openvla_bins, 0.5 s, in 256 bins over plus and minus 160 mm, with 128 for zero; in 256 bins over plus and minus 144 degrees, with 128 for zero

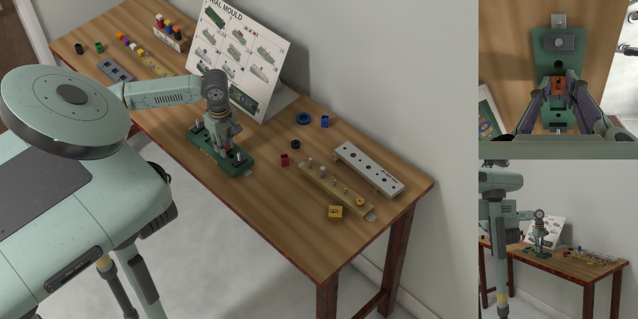R -42 -39 1861, 9 64 76, -75 55 -38, 26. Base. Camera 1437, -9 -64 -76

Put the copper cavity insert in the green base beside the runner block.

128 130 130 128 128 128 0 128 128 128
